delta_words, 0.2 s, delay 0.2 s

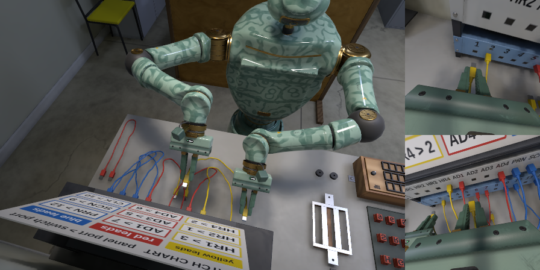R -55 619 289, -15 71 -69, -97 1 23, 14. L 120 729 223, -17 64 -75, -97 1 23, 14. Base. Camera 805, -1 82 57, 100 2 0

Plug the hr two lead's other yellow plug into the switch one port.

R right 0 close 14 L left 8 down 13 near 32 tipaway 0 close 14 B500500500
